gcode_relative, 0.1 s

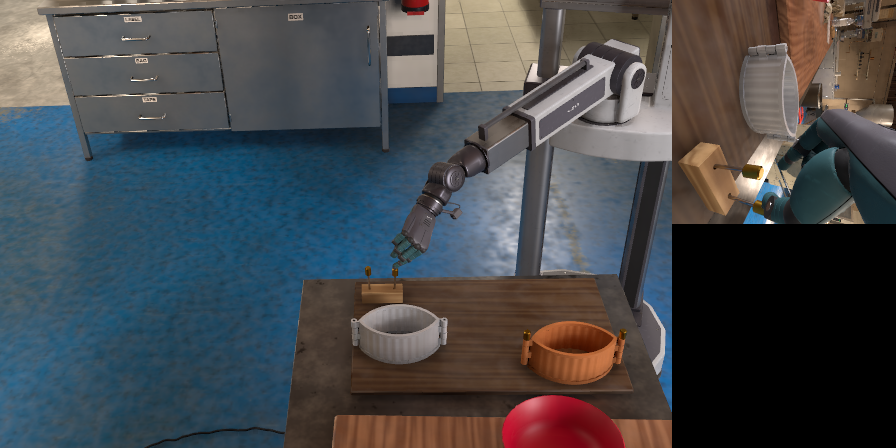R 703 -406 965, 24 -66 -71, 94 35 0, 12, tips 15 26 122, 15 69 123, 7 37 86, -9 32 78, -19 32 71. Base. Camera 2151 25 2121, -76 -31 -57, -33 94 -6

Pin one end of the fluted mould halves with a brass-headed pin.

G91 G1 X-0.9 Y0.9 Z-4.8 A0.0 B0.0 C0.0 S10.8
M100 (index) 0.1 -1.1 -0.1
